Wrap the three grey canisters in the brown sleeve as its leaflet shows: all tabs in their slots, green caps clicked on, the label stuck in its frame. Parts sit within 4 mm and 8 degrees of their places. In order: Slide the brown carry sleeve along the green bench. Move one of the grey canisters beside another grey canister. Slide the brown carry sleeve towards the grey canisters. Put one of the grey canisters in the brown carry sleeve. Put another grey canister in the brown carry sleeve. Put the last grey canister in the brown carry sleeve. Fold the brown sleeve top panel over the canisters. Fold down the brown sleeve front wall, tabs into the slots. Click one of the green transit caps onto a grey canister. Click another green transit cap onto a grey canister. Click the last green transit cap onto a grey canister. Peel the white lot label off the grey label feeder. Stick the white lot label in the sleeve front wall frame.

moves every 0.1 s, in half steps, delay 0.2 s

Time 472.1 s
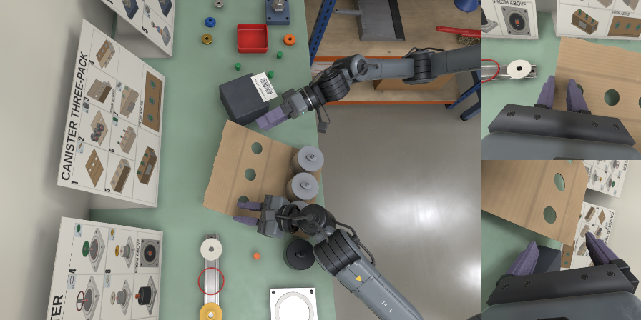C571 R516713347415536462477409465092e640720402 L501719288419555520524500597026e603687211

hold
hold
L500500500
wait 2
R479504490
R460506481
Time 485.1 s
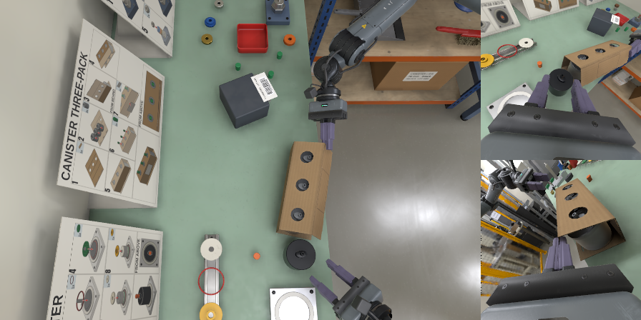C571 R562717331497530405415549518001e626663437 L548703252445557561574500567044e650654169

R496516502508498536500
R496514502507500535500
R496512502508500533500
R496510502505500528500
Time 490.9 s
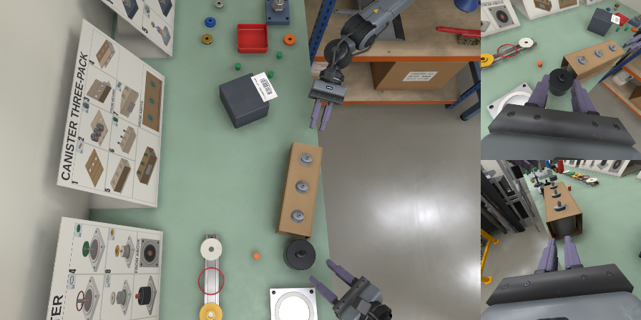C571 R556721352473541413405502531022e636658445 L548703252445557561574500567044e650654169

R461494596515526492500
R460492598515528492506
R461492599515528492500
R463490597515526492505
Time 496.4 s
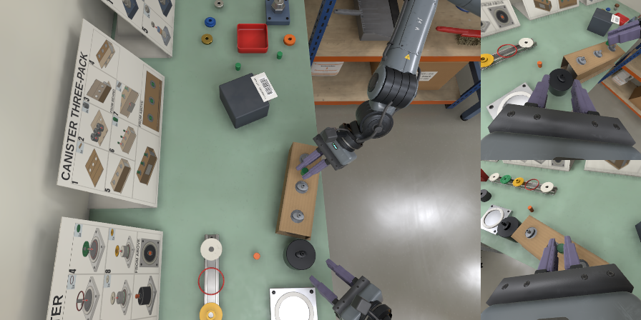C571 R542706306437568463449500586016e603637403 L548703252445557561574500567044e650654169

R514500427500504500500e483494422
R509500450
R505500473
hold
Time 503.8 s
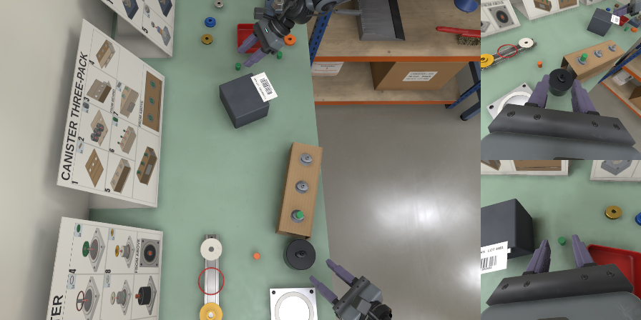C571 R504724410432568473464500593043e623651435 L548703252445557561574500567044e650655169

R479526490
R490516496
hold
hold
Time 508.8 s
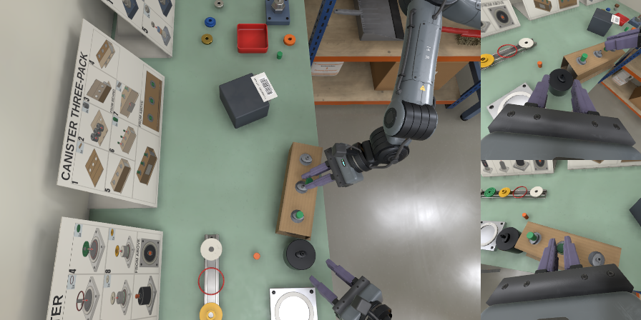C571 R542707305430568479471500596016e600637390 L548703252445557561574500567044e650654169

R500516500
R500514500
R500510500
hold
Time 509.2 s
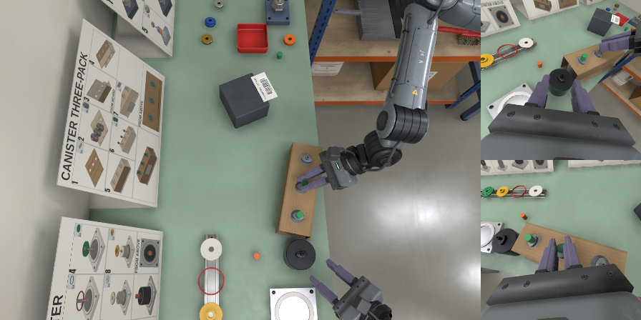C571 R541710304430568479471500596016e599639390 L548703252445557561574500567044e650654169

hold
hold
R500510500
R500518500
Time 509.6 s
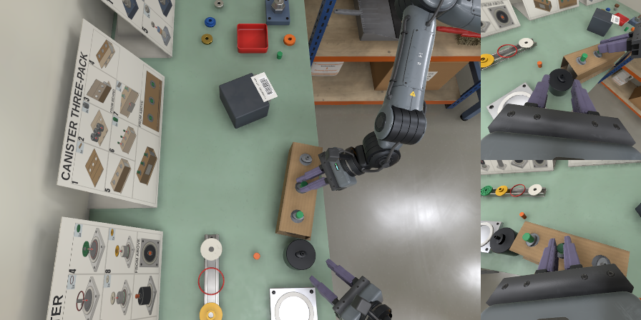C571 R541711304430568479471500596016e599639390 L548703252445557561574500567044e650654169

R500522500
R502528501
R502518501
R502508501501500496516
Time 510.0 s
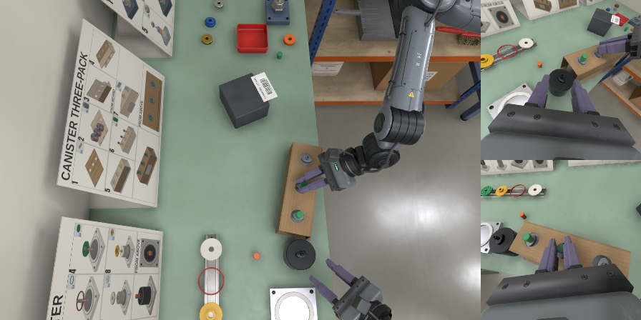C571 R541712304429567479471500596016e599640390 L548703252445557561574500567044e650654169

R502506501
R502506501501500498500
hold
hold
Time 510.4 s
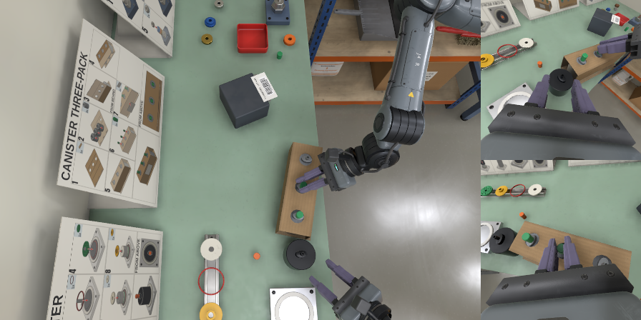C571 R541712304430568478471500596016e599640390 L548703252445557561574500567044e650654169

hold
hold
hold
R513470506e505478507
R527444518e510462519
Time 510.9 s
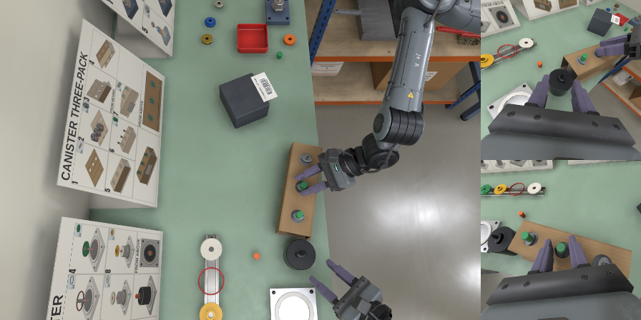C571 R541713304430568479471500596032e599640390 L548703252445557561574500567044e650654169

R522454551e517466550
R513480586500502500503
R504500605500504500500
R499510608
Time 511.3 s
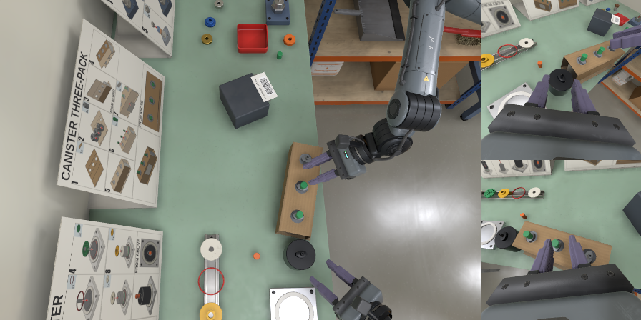C571 R546704312430568479471500596032e601635396 L548703251445557561574500567044e650654169

R497514606501502498500
R499514608
R497514609500502500500e561512591
R497514609500504500503e565514584
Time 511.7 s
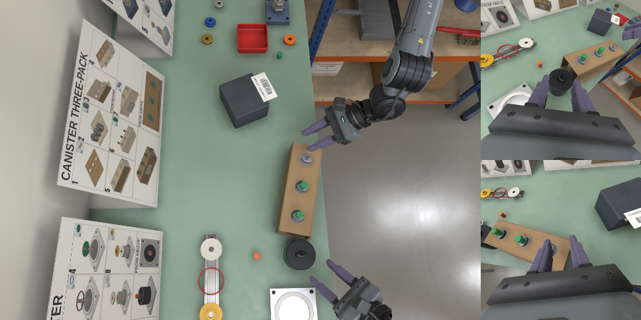C571 R546706339430568481473500596035e613637422 L548703252445557561574500567044e650654169

R497514606e572516579
R497514606500502500500e573520572
R499512608500502500500e578520566
R499514608500502500500e578518557
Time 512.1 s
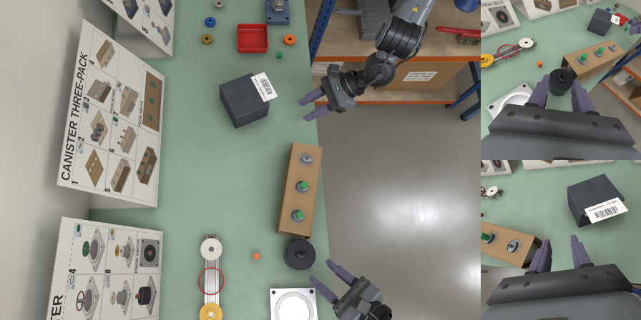C571 R545709360429568482475500597038e624640436 L548703252445557561574500567044e650654169

R497514606500502500500e577516549
R497512606499504502503
R496512608
R497514609500502500505
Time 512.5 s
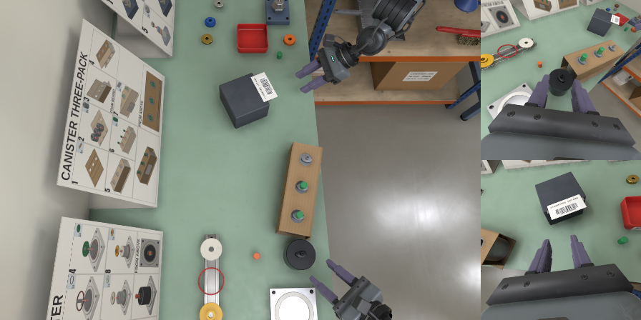C571 R545712383429568483477500597038e641643448 L548703252445557561574500567044e650654169

R499514608500502500500
R496516605500504500500
R488524593
R477534575e500504500
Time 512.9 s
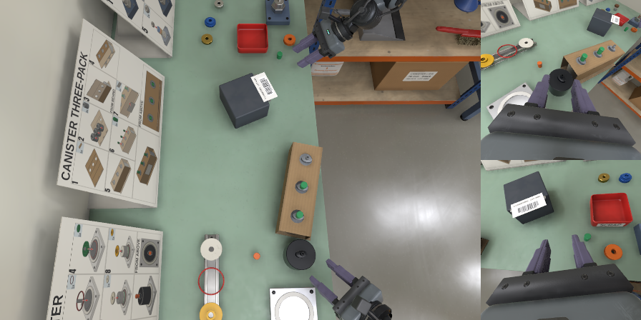C571 R545715407428568485479500598043e656648455 L548703252445557561574500567044e650654169

R472536542
R472530510
R484520500
R496508499
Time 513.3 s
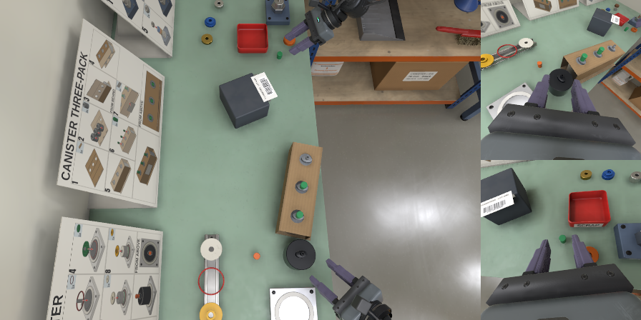C571 R540722421428568485480500598043e657649456 L548703252445557561574500567044e650654169

hold
hold
hold
hold
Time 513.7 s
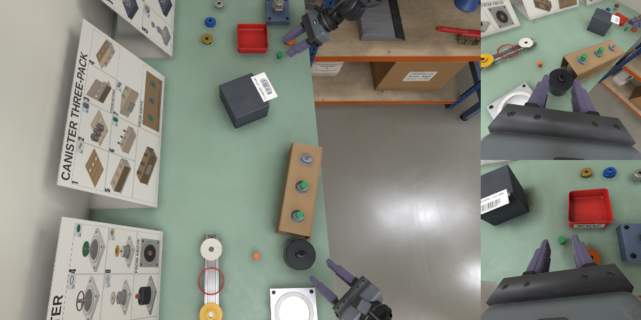C571 R538724420428568485480500598043e655650455 L548703252445557561574500567044e650654169

hold
R484516497500500500493
R468534494500500500489
R467536492
R477526496
R490516499
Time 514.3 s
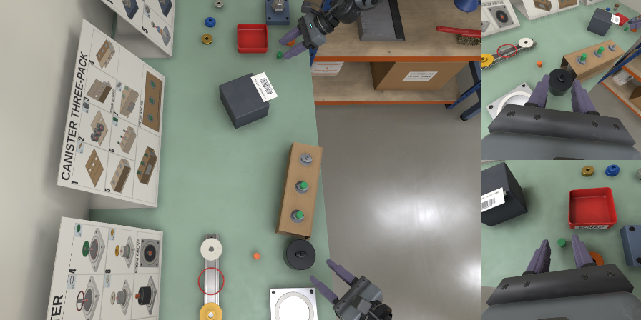C571 R535727420428568485480500598043e651651453 L548703252445557561574500567044e650654169

hold
R500500500
R498498499500502500468
hold
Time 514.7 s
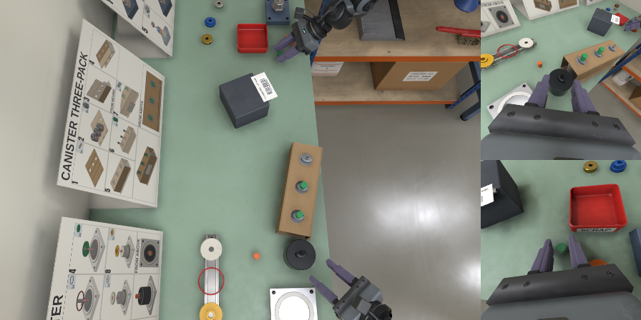C571 R532731419428568485480500598032e647652452 L548703252445557561574500567044e650654169

hold
hold
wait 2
R504468501
R507434501
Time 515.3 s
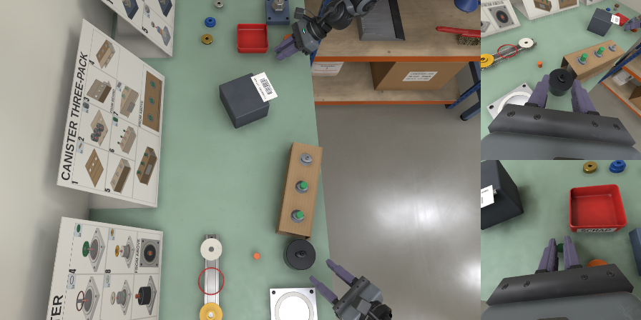C571 R532731419428568486481500598016e647652452 L548703252445557561574500567044e650654169

R510414498
R511408488
R516420461500498500500e513470503
R518440434501496498500e495470496
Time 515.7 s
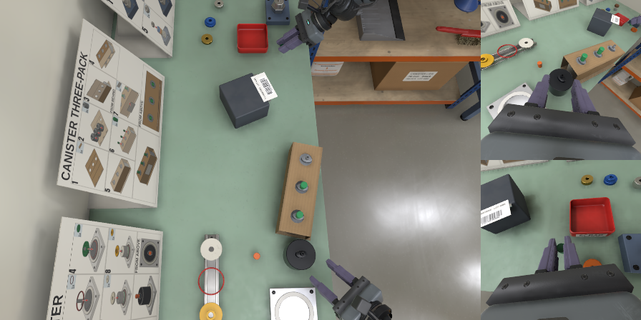C571 R534716419428568486481500598016e652647454 L548703252445557561574500567044e650654169

R520466414
R522488402498496499500
R522500399
R520502398500496500500
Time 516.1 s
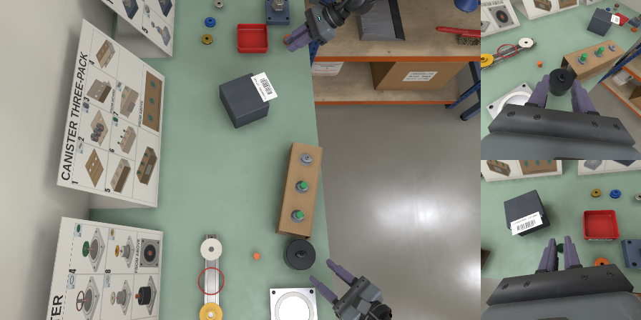C571 R538705403429568485479500598016e650643452 L548703252445557561574500567044e650654169

R520502398e453486475
R521500397500496500500e445484468
R522500399e442484463
R522502399500496500500e439488457
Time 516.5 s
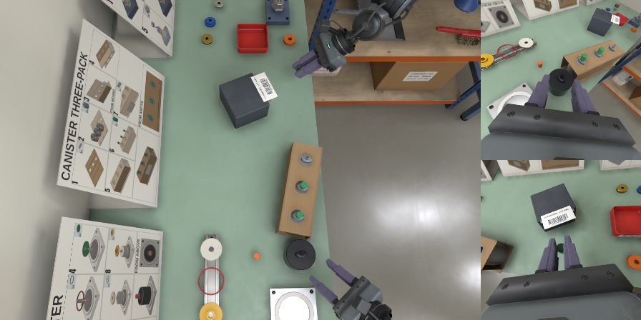C571 R542706384429568483477500597016e642642449 L548703252445557561574500567044e650654169

R522502399e437486450
R522502399500498500500e435486443
R520500398500496500500e435484435
R519500400e436484428
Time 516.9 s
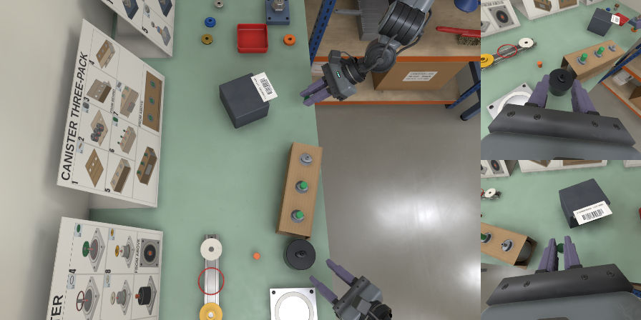C571 R546706361429568481474500597016e629638440 L548703252445557561574500567044e650654169

R522500402500498500500e440486423
R521500406500496500500e445486420
R516502424
R512500447
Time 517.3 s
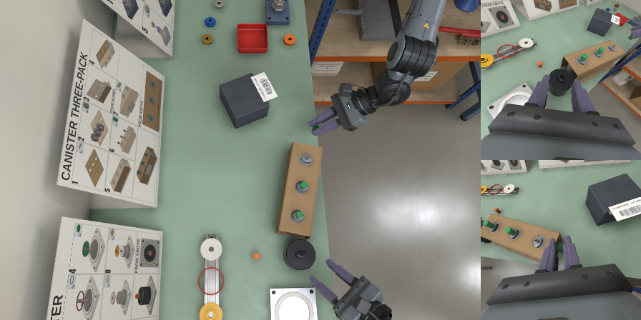C571 R551706339430568480472500596016e615635424 L548703252445557561574500567044e650654169

R505500473
R501500493
hold
hold
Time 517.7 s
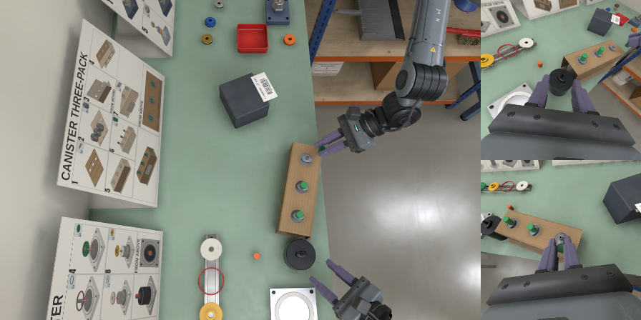C571 R553706327430568479471500596016e608634413 L548703252445557561574500567044e650654169

hold
hold
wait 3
R478500492
R459502486
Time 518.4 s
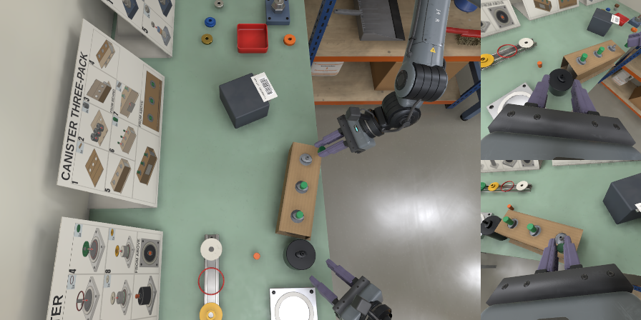C571 R553706327430568479471500596016e608634413 L548703252445557561574500567044e650654169

R462506486
R475510489
R488514495
R497516500
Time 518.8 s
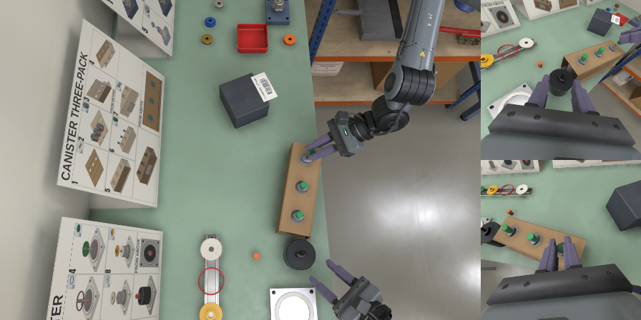C571 R546707324430568479471500596016e606636410 L548703252445557561574500567044e650654169

R500516500
R500514500
R500510500
hold
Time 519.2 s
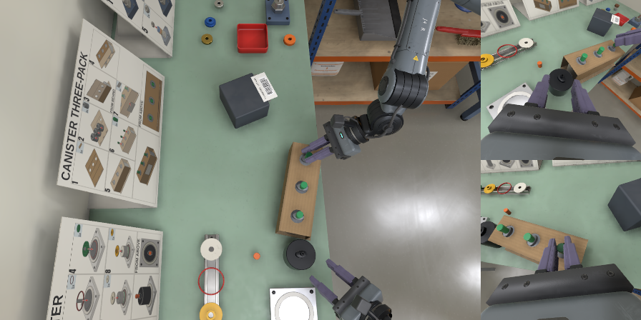C571 R546710324430568479471500596016e606638410 L548703252445557561574500567044e650654169

hold
hold
R500508500
R500518500
R500522500
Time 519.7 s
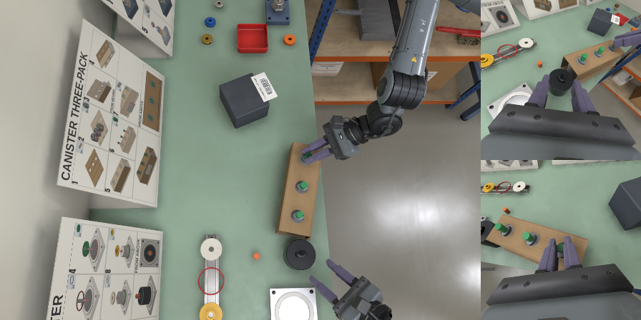C571 R545711324430568479471500596016e606638410 L548703252445557561574500567044e650654169

R503526500
R502516501
R503506500501500496516
R502504501
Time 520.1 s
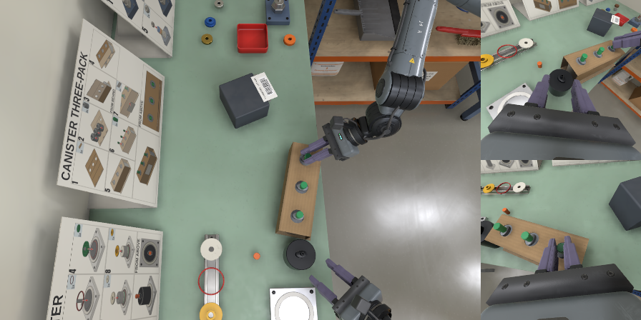C571 R545712324429567478471500596016e605640410 L548703252445557561574500567044e650654169

hold
hold
hold
hold
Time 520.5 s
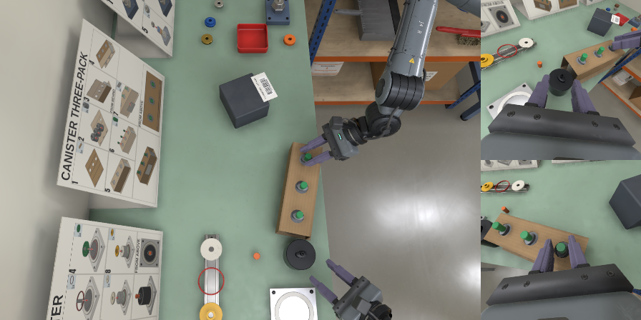C571 R546713324430568479471500596032e605640410 L548703252445557561574500567044e650654169

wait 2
R513474503e508478507
R524450513497500500500e514464515
R518452537490506502500
R510472559480514504497
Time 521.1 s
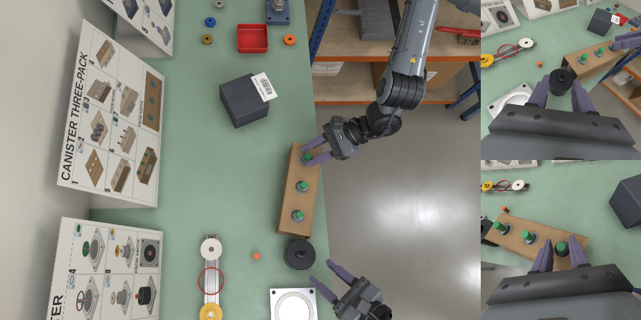C571 R547709325430568478471500596032e607636411 L548703252445557561574500567044e650654169

R499492571475516505500
R492506576472518505500
R491510577471518506500
R489510576472518508500e569536576
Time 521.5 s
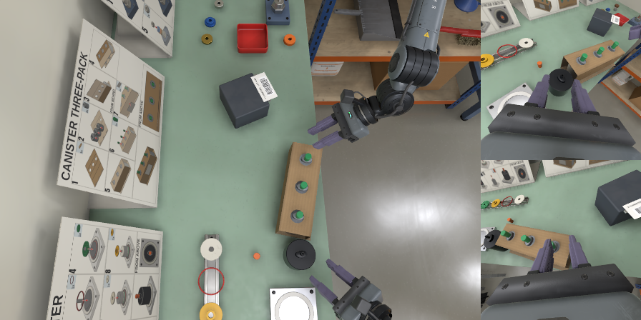C571 R549704336427564476479512597032e614638424 L548703252445557561574500567044e650654169

R489510576472518508500
R489508576471518506497
R492510576472518505500
R492510576472518505500
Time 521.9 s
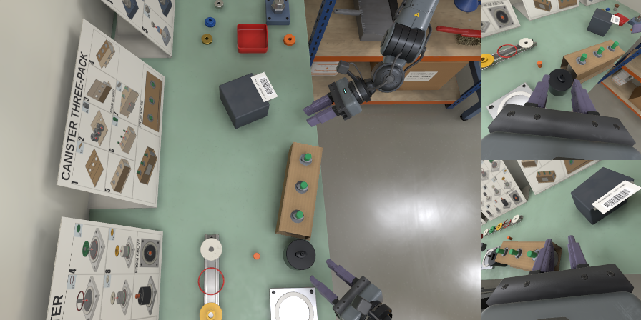C571 R547706352420555474491532594029e629646441 L548703252445557561574500567044e650654169

R491510574472518508500
R491508571473516506500
R492506557479512506500
R494504540486510504497
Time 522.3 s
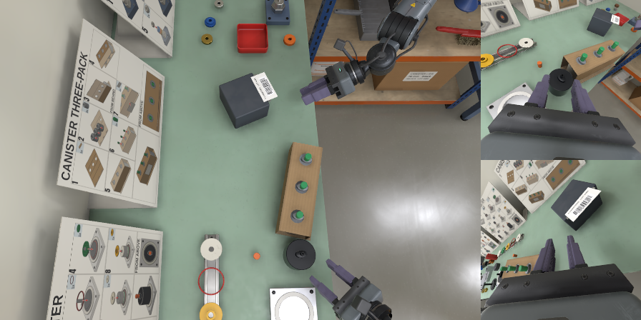C571 R545708369415546475502551586026e644654450 L548703252445557561574500567044e650654169

R497504521493506502500
hold
hold
hold
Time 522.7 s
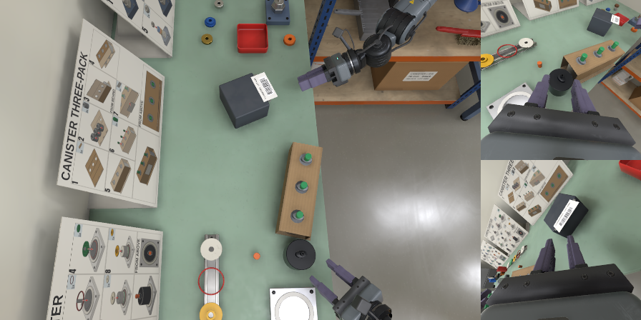C571 R544709379412541477507561579026e651656453 L548703252445557561574500567044e650654169

hold
hold
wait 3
R496502499490504502500
R490506496479506506500
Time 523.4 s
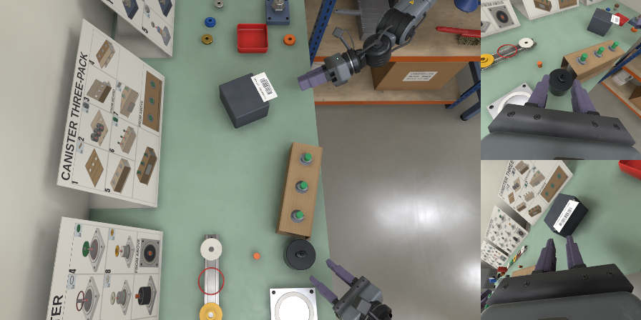C571 R544709379412541477507561579023e651656453 L548703252445557561574500567044e650654169

R487508494472508508500e491518495
R487508494469512508500e485518492
R487508494467512508500
R487508497468512509500
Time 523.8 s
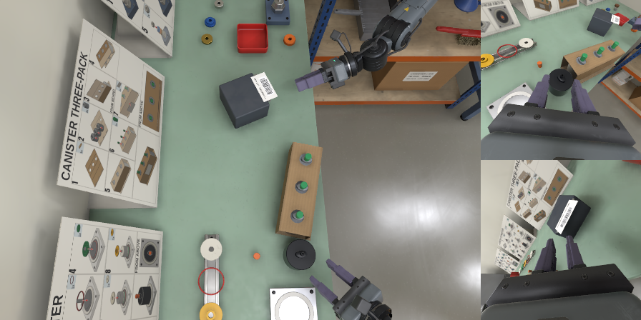C571 R542710378409533475508573568023e650659453 L548703252445557561574500567044e650654169

R487510497468512509500
R487508494468510509500
R487508494468510509500
R487508497468512509500
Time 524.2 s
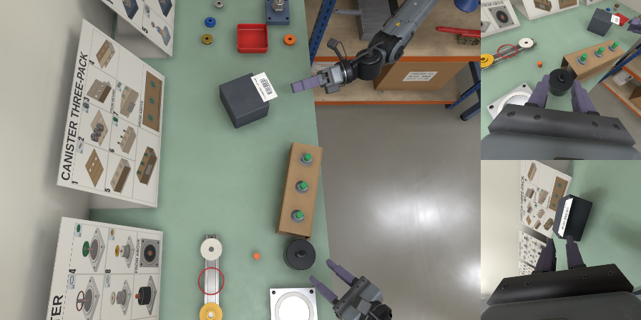C571 R539712377405521477508588547023e647665450 L548703252445557561574500567044e650654169

R487508497467512508500
R487510497467512508500e476532476
R486510498468512509500
R484508497471510509500
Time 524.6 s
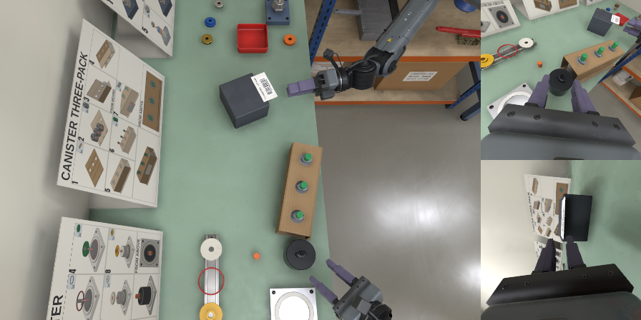C571 R536714376402510481505597523023e643673446 L548703252445557561574500567044e650654169

R477508496476508506500
R466504494483506504500
R460502494492504503500
R460500494
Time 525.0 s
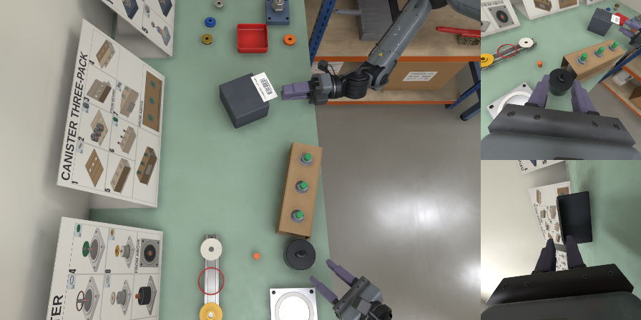C571 R531716375401501487501600502023e638680441 L548703252445557561574500567044e650654169

R476500497
hold
hold
R500500500500500500477
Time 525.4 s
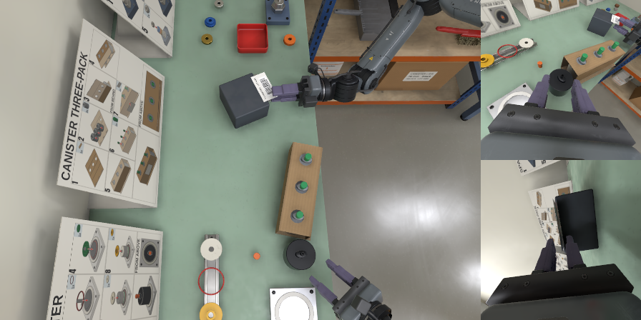C571 R525716374401500488500600500023e633682437 L548703252445557561574500567044e650654169

hold
hold
hold
hold
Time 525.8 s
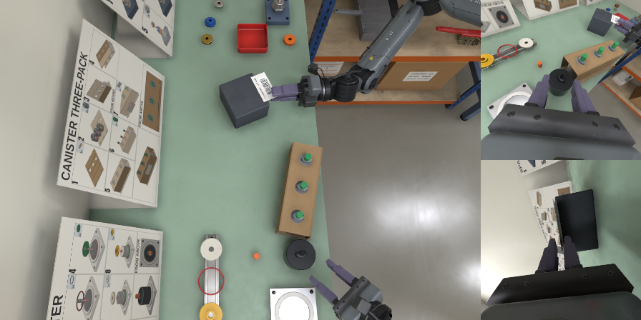C571 R525716374401500488500600500009e633682437 L548703252445557561574500567044e650654169

hold
hold
hold
R502498501490500494500
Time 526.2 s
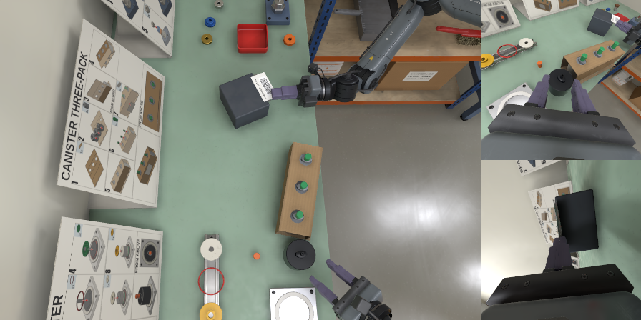C571 R525716374401500488500600500000e633682437 L548703252445557561574500567044e650654169

R502496501479500490500
R502494501475500489500
R503494503475500489500e505484512
R503492503478500489500
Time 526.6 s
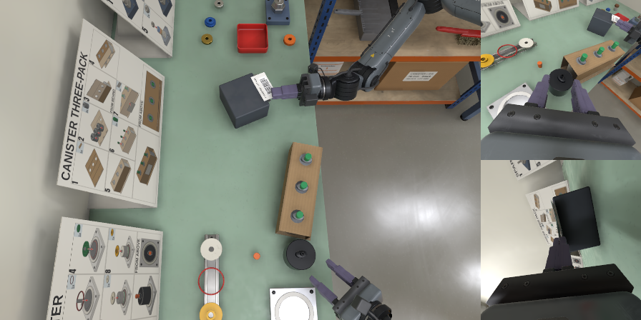C571 R525715374401503488504599490000e634681438 L548703252445557561574500567044e650654169

R503494503482500490500
R502494501484500491500
R499494502485500492500
R499492502484500494500
